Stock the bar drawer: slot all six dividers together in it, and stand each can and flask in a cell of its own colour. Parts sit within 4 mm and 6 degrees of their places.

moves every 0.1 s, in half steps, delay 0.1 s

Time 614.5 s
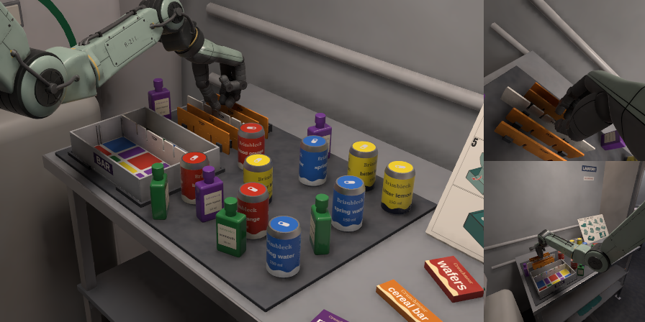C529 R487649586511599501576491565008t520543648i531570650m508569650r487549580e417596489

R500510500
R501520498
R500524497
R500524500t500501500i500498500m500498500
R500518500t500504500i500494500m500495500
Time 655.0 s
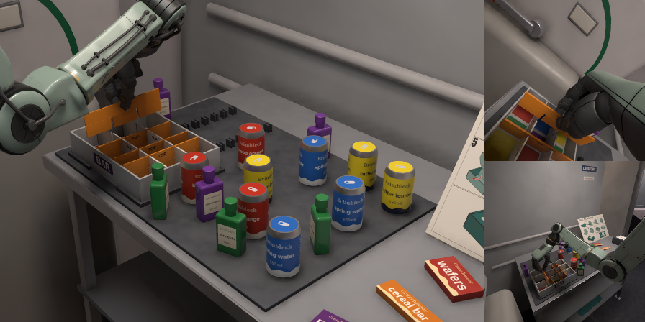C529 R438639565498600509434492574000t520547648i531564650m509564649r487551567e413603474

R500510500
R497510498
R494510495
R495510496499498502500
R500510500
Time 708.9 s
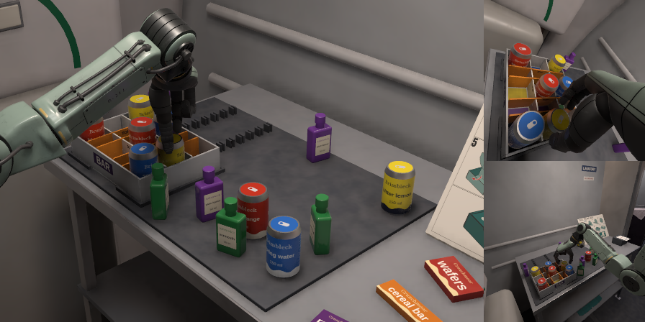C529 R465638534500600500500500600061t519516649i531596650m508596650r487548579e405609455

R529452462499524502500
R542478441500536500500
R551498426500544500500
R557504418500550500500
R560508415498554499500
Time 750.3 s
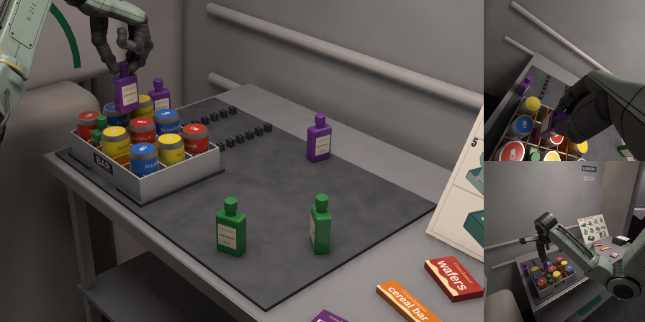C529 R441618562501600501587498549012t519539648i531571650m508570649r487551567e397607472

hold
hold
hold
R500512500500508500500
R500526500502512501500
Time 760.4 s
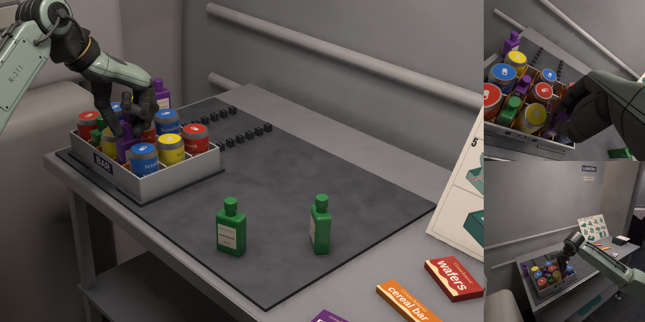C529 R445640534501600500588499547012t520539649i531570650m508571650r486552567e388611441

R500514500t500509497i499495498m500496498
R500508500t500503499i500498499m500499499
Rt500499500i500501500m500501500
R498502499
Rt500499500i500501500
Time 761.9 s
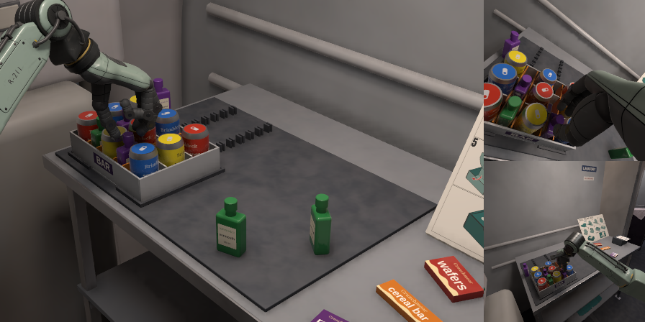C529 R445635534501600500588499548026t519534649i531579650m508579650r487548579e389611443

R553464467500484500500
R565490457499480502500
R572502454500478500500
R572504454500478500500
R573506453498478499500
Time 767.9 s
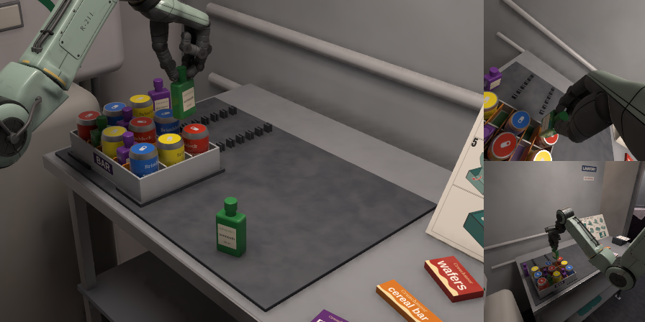C529 R466616555502600501582498557012t519540648i531572650m508570649r486552568e406606473

R436498577500522500500
R450508560500518500500
R464516541502512501500
R484512518
hold
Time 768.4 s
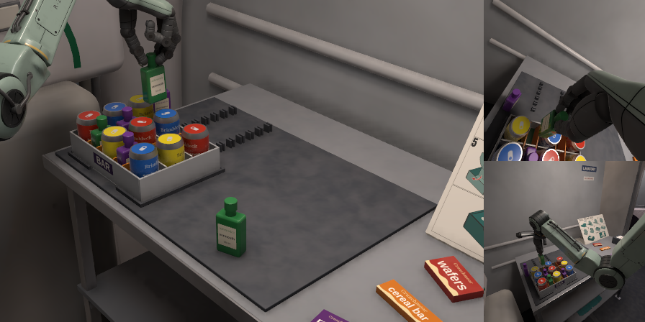C529 R452618572502600501591498542012t519540648i531572650m508570649r486552568e402603483

hold
R501500498500500500500
hold
R500508500500502500500
R500520497500504503500
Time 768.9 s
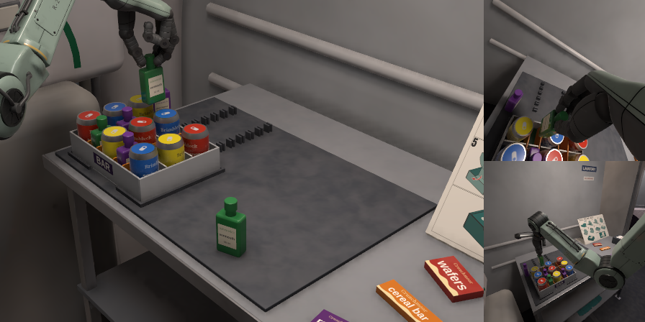C529 R452618572502600501591498542012t519540648i531572650m508570649r486552568e402603482

R500536497
R500548500502500501500
R500552500
R500544500i498492497
R500542500
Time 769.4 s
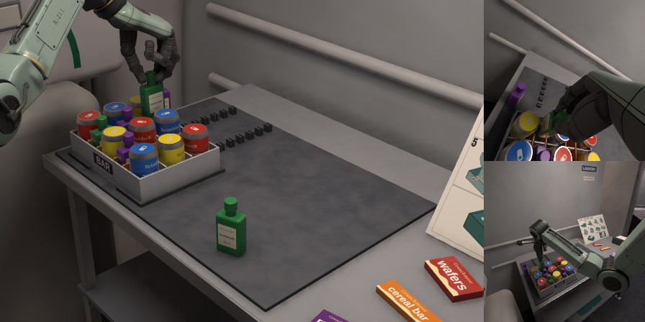C529 R452630571500600501591499541012t519540648i531572650m508570649r486552568e401605478

R500544500
R500544497
R498536499
R500524500
R500516500i499493498m500496499
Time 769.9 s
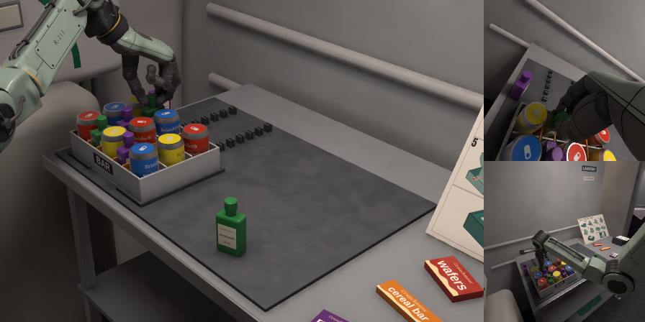C529 R452641571500600501591499541012t519540648i531572650m508570649r486552568e400606475

R500510500t501505498i499497499m500498499
R500504500t500499500i499500500m500500499
R500502500i500501500m500501500
Rm500501500
Rt500499500i500501500m500501500
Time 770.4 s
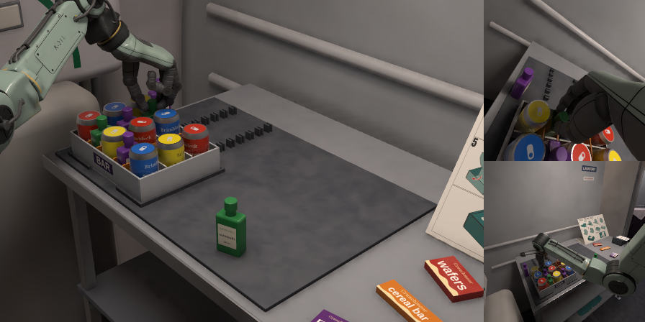C529 R452643571500600502591499541015t519538649i531573650m508571649r486552568e400606475

Rt500499500i500501500m500502500
Rt500494500i500505500m500507500r500499501
Rt500496500i500506499r500498505
Ri500504500r501497508
Ri500501500r501497508
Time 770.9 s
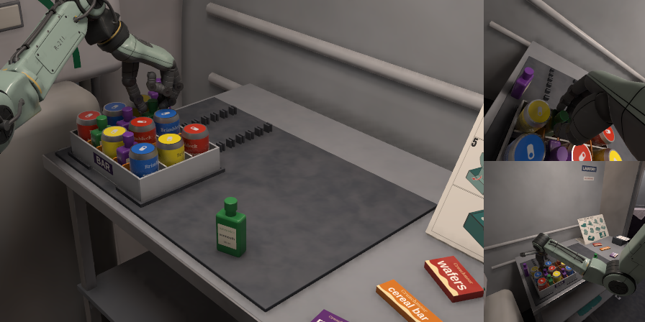C529 R452643571500600502591499541025t519534649i531579649m508578649r486550571e400606475

R500482500r500499506
R500454500r500500504
R500436513500502500500t501500500
R500436530
R500456553497504500500r500500501
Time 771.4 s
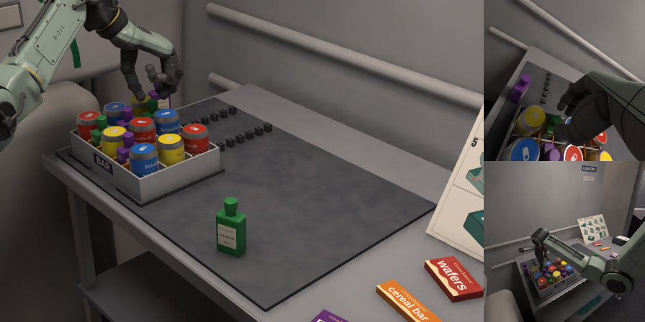C529 R452633573501600502592499540026t519534649i531579650m508579649r487549579e401604480

R500488576497506500500
R500510590499506502500
R500522590500508500500
R498524582500506500500
R499520564500504500500
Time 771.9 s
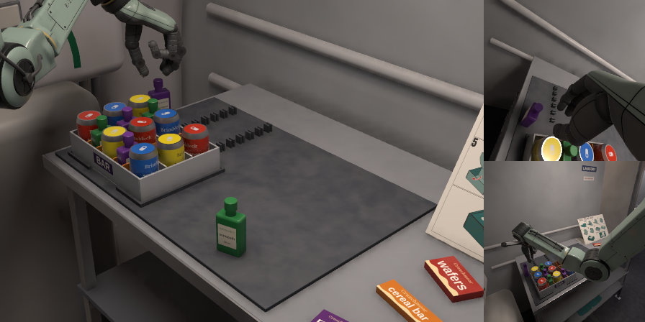C529 R452632595500600500594500534026t520534649i531579650m508579649r487549580e404592501

R500514543501504498500
R500506520
hold
hold
hold
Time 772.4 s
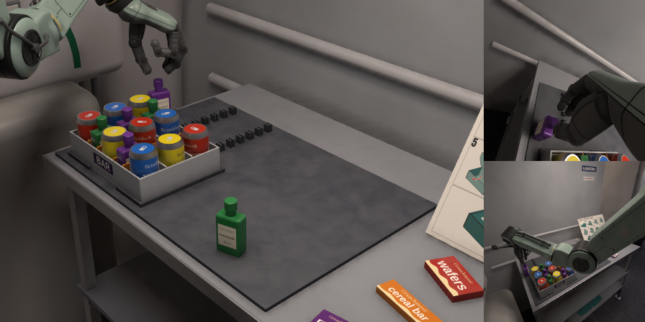C529 R452635603500600500595500533026t520534649i531579650m508579649r487549580e405589506

R500516500
R499530502
R500534500
R500532500t500501500i500499500m500499500
R500524500t500505500i500496500m500496500
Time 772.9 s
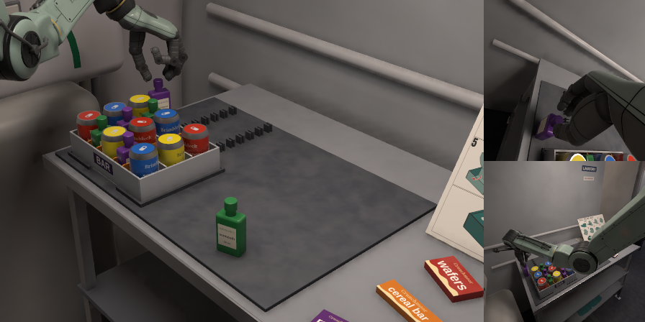C529 R452641603500600500595500533026t520534649i531579650m508579649r487549580e404589505

R500516500i500496500
Rt500504500i500495500m500496500
Rt500504500i500495500m500496500
Rt500504500i500495500m500496500
Rt500499500i500495500m500496500
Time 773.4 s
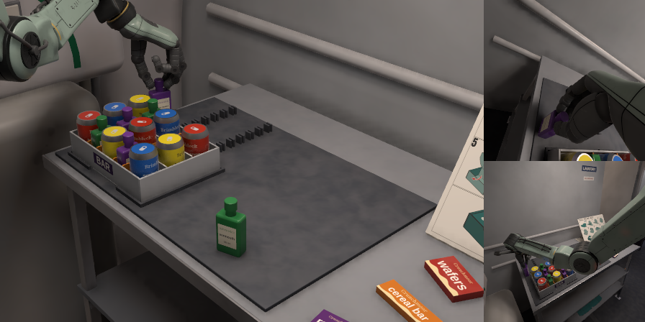C529 R452644603500600500595500533015t520539649i531573650m508573650r487549580e404589505

Rt500503499i499499500m500499500
Rt500509498i499498499m500498499r500500498
Rt501515496i499497498m499497498r500500496
Ri499495498m499495498
R500496500t501513496i499492498m500493497r500500496
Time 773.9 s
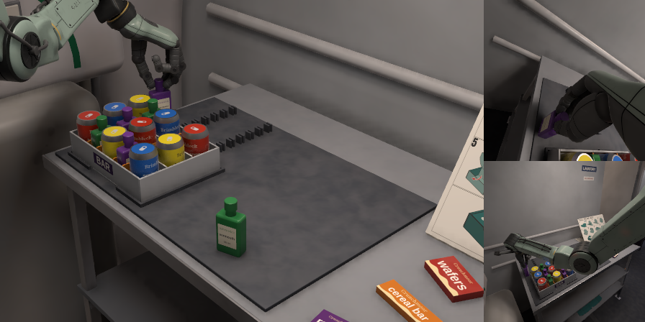C529 R452644603500600500595500533012t520541649i531572650m508572650r487549577e404589505

R500474500r500500497
R501448498r500500497
R502422491r500501497
R502408481
R501412466500498500500r500501497
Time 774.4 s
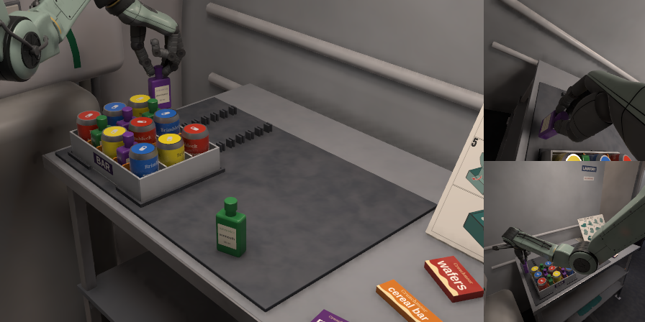C529 R452631602501600500595499533012t520541648i531571650m509572650r487549572e405589505

R503430450499496502500
R506454426499492502500r500501497
R508470406498490499500
R508482396498490499500
R510490394500490500500r500501499
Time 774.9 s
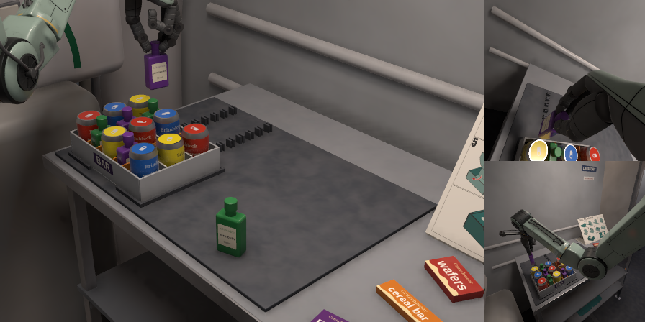C529 R453616583501600501592499539012t520541648i531571650m509572650r486551568e404599491

R508496393498490499500
R508500393497492500500
R508502396497492500500
R508506400500490500500
R508514420500492500500
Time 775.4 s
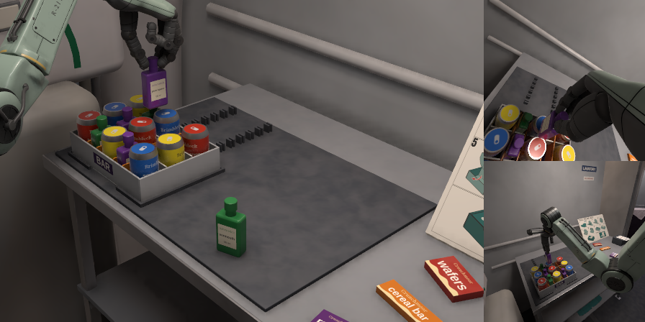C529 R456615554502600501588498547012t520541648i531571650m509572650r486552567e401608468

R504522445497496500500
R502516474497498500500
hold
hold
hold
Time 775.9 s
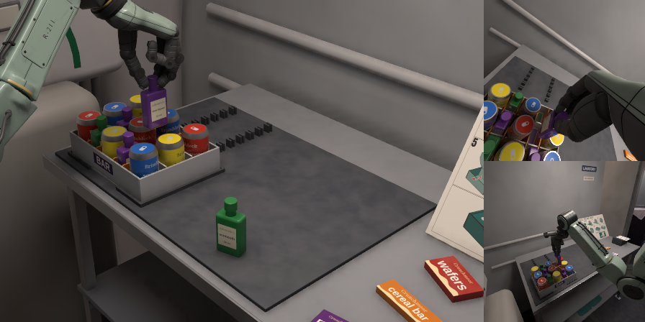C529 R457618544501600501587498550012t520541648i531571650m509572650r486552567e399609461

R500512497500504500500
R500528497503508500500
R498544499
R500552500
R500550500
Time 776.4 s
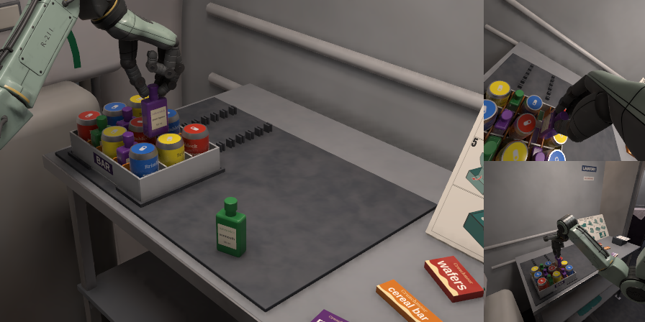C529 R456625544501600502588498547012t520541648i531571650m509572650r486552567e396610457

R500544500
R498542499t502512496
R498544499
R500540500
R500532500
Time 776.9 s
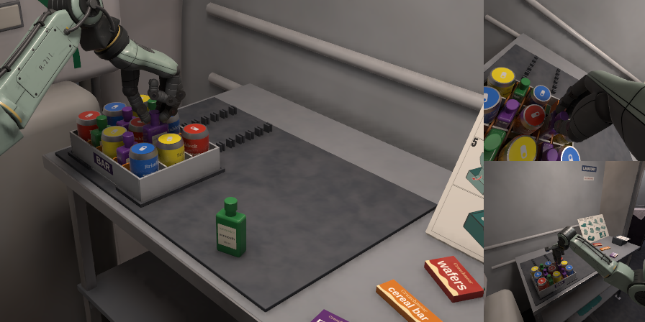C529 R456638544501600502588498547012t520541648i531571650m509572649r486552567e394611452

R501524498
R500514500t501509498i499494498m499495498
R500506500t500503499i500498499m500498499
R500504500502500501500t500499500i500501500m500501500
hold
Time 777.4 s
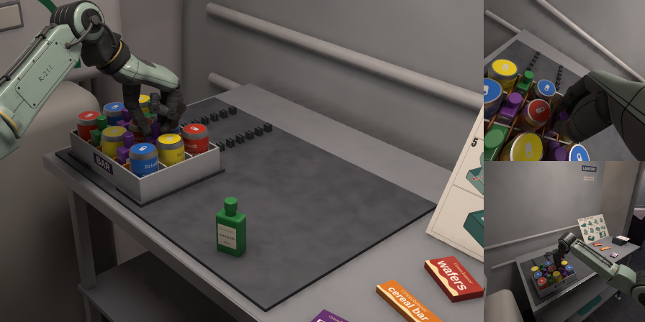C529 R456642544502600502588498547012t520540649i531571650m508572649r486552567e393611451

R500504500i500501500m500501500
Rt500499500i500502500m500502500
Rt500497500i500504500m500504500
Rt500494500i499507500m500507500r500499503
Rt500495500i499505500m500505500r500499506
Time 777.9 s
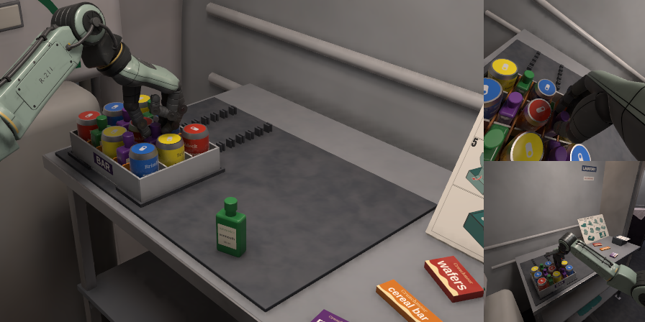C529 R456643544501600503588498547018t520538649i531574650m508575649r486552567e393611451

Rt500498500m500502500r500499506
R500492500r500499507
R500468500r500499506
R502446497500502500500r500498505
R509438484500506500500r500499503
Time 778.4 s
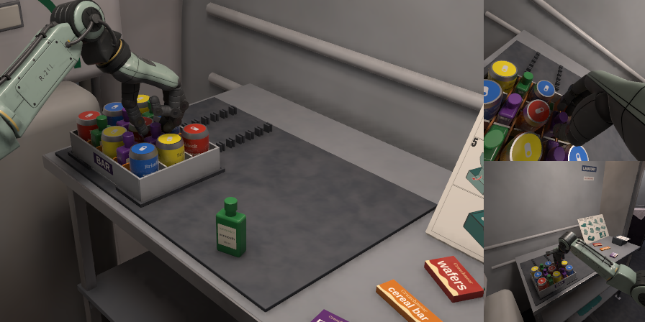C529 R456638544501600503589498546026t520534649i530579650m508579649r487549578e394611452

R517444468500512500500
R530466447497520500500
R542488429497528500500
R547504418499532502500
R549510412499534502500
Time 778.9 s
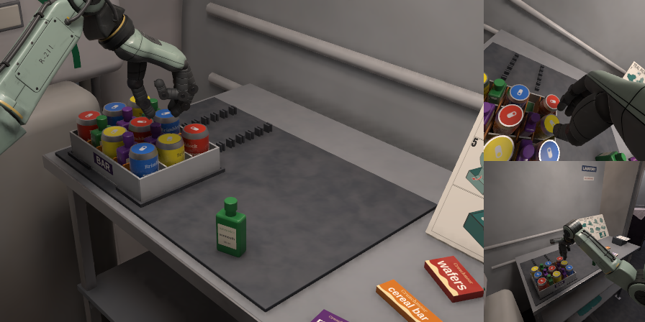C529 R464629530501600502596498530026t520534649i530579650m508579649r487548580e394611450

R549510412497536500500
R549512412497536500500
R551512413498536499500
R551510413498534499500
R550512410497534500500
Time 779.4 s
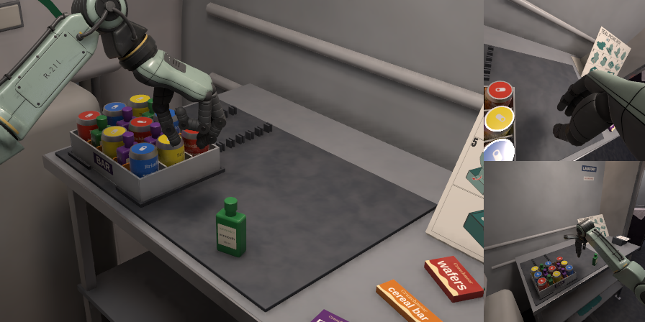C529 R477631508500600502600500500026t520534649i530579650m508579649r487548580e392611446

R550512410497536500500
R551510413497536500500
R548510421497532500500
R538508436497526498500
R525506457497518498500
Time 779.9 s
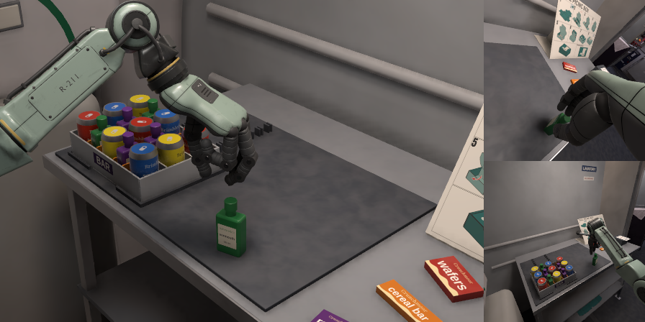C529 R490634484499600501595501468026t520534649i530579650m508579649r487548580e394611447

R511502478
hold
R500500500
hold
R500504500
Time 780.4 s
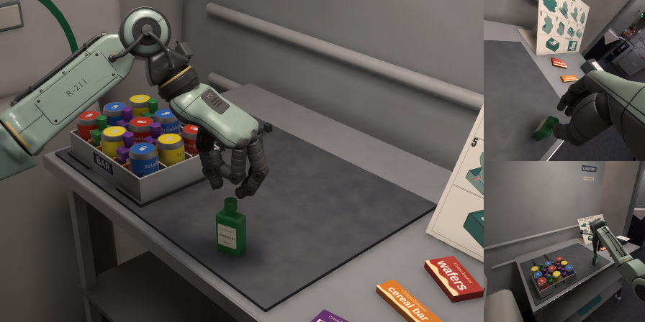C529 R493635478500600500592500461026t520534649i530579650m508579649r487548580e395611447

R500516500500498500500
R500528500500496500500
R500534500500496500500
R502532501t500502500i500497499m500499500
R500524500t500505500i500494500m500496501
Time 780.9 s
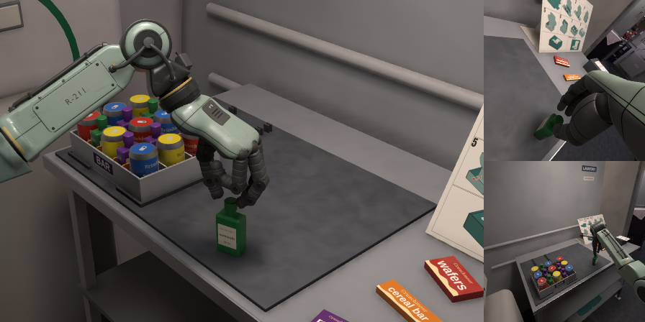C529 R494641478500600500593500463026t520534649i530579650m508579649r487548580e393611445

R500514500
R500506500t500504500i500496500m500495500
Rt500504500i500494500m500494500
Rt500504500i500494500m500494500
Rt500499500i500494500m500500499
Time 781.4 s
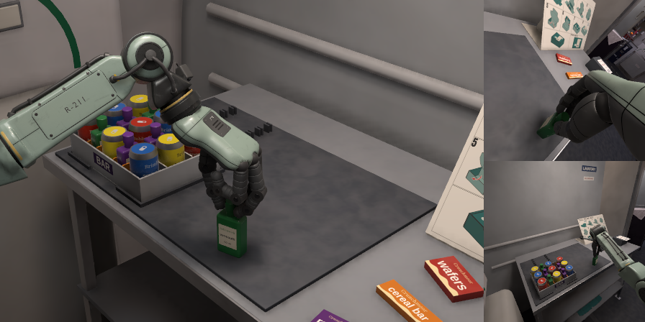C529 R494644478500600500593500463015t520539649i530572650m508574650r487548580e392611445

Rt500505498i500499499m500498498
Rt501510497i499498498m499496498r500500497
Rt501512497r500500496
Rt501510498i499497499
R500494500i499496499m500495498r500500497
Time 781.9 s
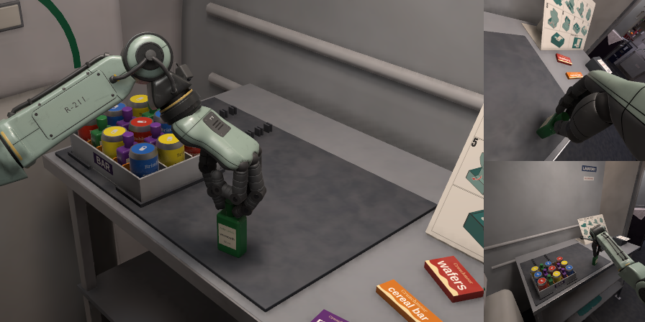C529 R494644478500600500593500463012t520540648i530571650m508572650r487549576e392611445

R498472503500498500500r500500497
R496452512500494500500i499495498r500500497
R489448532500486500500t500509497r500501497
R481452556500474500500t500510497m500494498r500501497
R474460578500464500500t500512496i499494498r500501497
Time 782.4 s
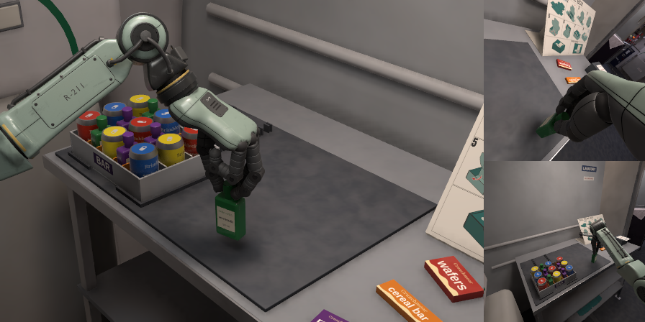C529 R492635482500600500595500468012t520540649i530570650m508572650r487549572e394611446

R470466593500458500500m500493497r500501497
R468468596502456501500
R468468596502456501500r500501498
R469470597502454501500
R466470597503454500500
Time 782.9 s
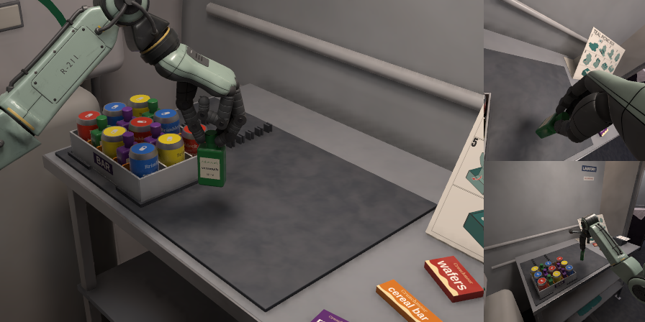C529 R483625509501600499599499510012t520540648i530570650m508572650r487551568e398610452

R466468597503456500500
R468470596502456501500
R468474599502454501500
R468480599502454501500
R469484594502456501500
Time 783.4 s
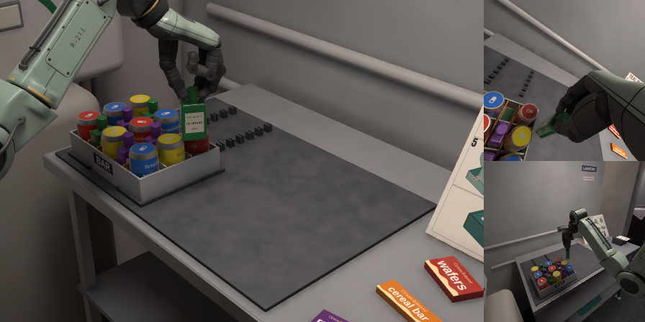C529 R474617536502600500586499551012t520540648i530570650m508572650r487551568e405608463

R472492584503460500500
R479508564503470500500
R486520542502480501500
R494516521502490501500
hold
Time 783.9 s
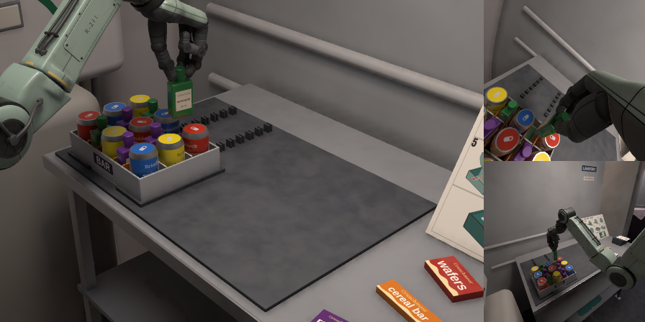C529 R468618553501600500567499574012t520540648i530570650m508572650r487551568e408606468

R500500500
hold
R500502500500498500500
R499514502498492499500
R496528502497490498500
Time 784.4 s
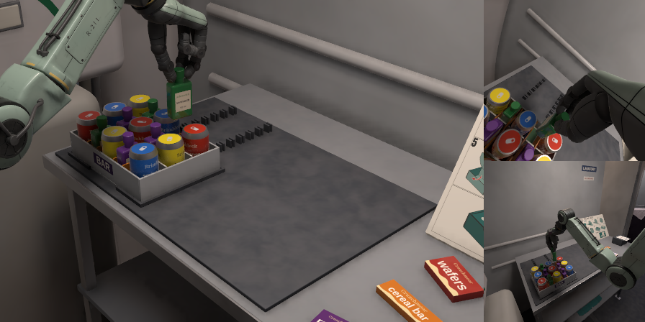C529 R468619554502600501566498575012t520540648i530570650m508572650r487551568e407607468

R496544502497492498500
R497554500
R498550499500500500500
R501542498
R501542498
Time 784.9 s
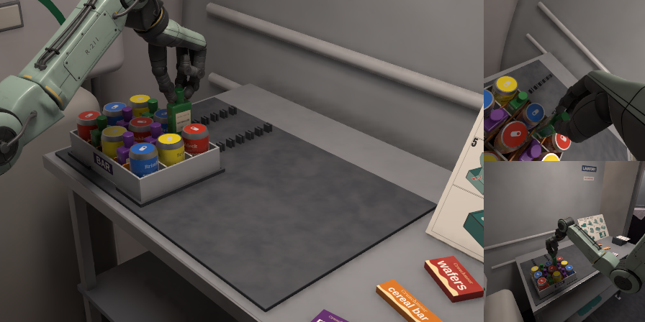C529 R467631554503600499563499578012t520540648i530570650m508572650r487551568e404608464

R498546499
R500540500
R500532500
R500520500
R498512499t500508498i500496499m500496498r500501500
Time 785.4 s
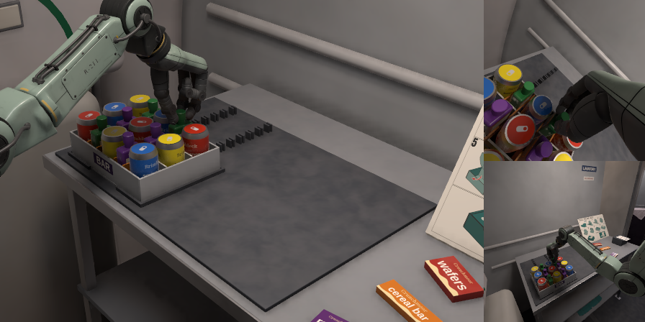C529 R467642554502600499563499578012t520540648i530570650m508572650r487551568e402609461

R500506500t500502500i500499500m500499500r500501500
R500504500t500499500i500501500m500501500r500499500
Rr500499500
Rt500499500i500501500m500501500
Ri500501500m500501500
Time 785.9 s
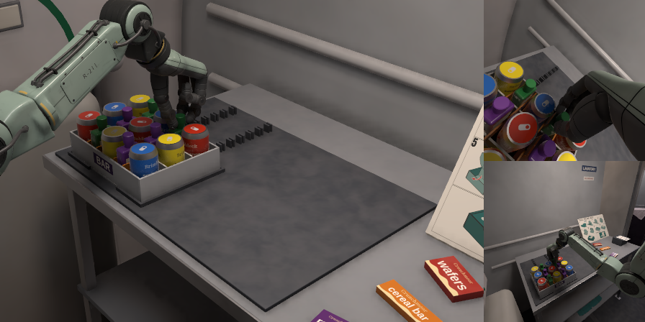C529 R467643554503600499563499578015t520539649i531572650m508574650r487551568e402609461

Rt500497500i500504500m500504500
Rt500494500i500507500m500505500r500499504
Rt500496500r500499506
Ri500503500r500498509
R500494500r500499507
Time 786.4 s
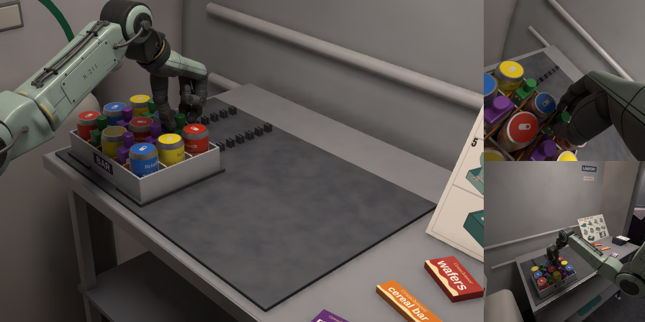C529 R467643554503600499563499578026t520534649i531578650m508579650r487549572e402609461

R500470500r500499505
R501444496t500499500i500502500m500501500r500500503
R506428479t500495500i500505500m500505500
R513424460t500492500i500508500m500508500
R519424439t500489500i500510500m500510500
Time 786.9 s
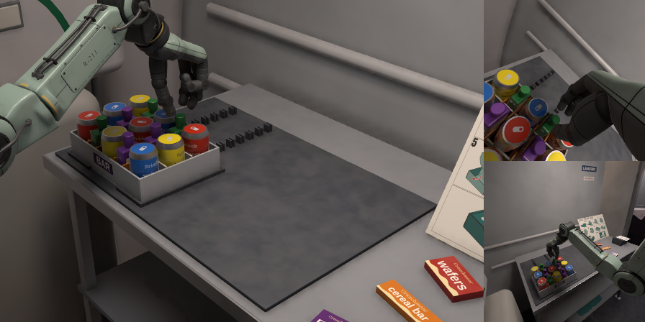C529 R468631551503600500563499578032t519531649i531582650m508582650r487548579e404608462

R522426424t500489500i500511500m500511500
R524430418t500491500i500509500m500509500
R522434421t500494500
R518446436
R514462455
